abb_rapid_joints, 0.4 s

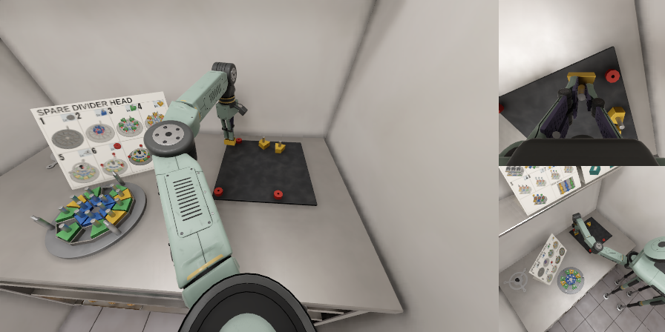R joints -33 105 91 52 78 98 99, 884 69 102, 1 0 -100, 87 -49 1, 11. Torso joints 593. Base. Camera 239 -2 508, 73 -2 -68, -2 -100 0
MoveAbsJ [-32.8,105.1,90.6,52.0,77.7,98.4,99.1], vmax, fine, tool0;
g_MoveTo 11.2;
Set_torso [593.1];
Set_base [0.0,0.0,0.0];

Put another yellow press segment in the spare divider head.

MoveAbsJ [-47.1,108.8,86.9,64.7,74.1,100.7,91.8], vmax, fine, tool0;
g_MoveTo 6.5;
Set_base [0.0,0.1,0.0];
